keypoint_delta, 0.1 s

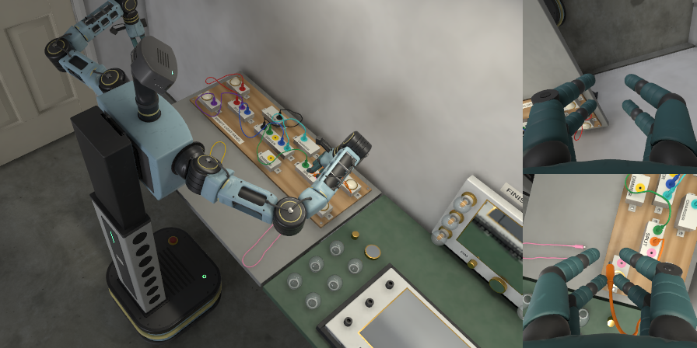R 278 1271 1018, -39 89 26, 57 1 82, 22, tips 19 -19 131, 19 19 131, -19 11 129, -19 -11 129. L -396 1271 1612, 13 99 5, -38 0 92, 33, tips 19 25 131, 19 -25 131, -19 -25 131, -19 24 131. Base. Camera 1500, 6 79 61, 100 -7 0

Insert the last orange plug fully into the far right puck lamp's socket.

R536496519531516482543516484t500500500i500500500m500484493r500516492 L500500500500500500500500500i500500500r500500500 B500500500
